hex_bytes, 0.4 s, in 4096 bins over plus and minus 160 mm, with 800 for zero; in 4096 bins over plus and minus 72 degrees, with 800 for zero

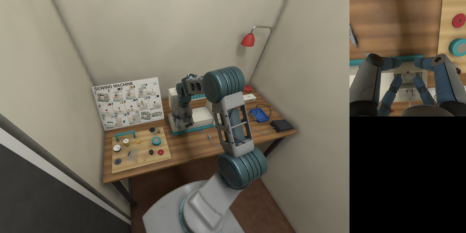R 46 698 587, -1 100 1, -83 -2 56, 44, tips 0 -31 157, 31 0 158, 0 31 158, -31 0 158. Base. Head -26 47. Camera 1539, 0 74 68, 100 0 0

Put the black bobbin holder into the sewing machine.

7BC847866800800800BAC800800800800800800800800800800800800800800800800800
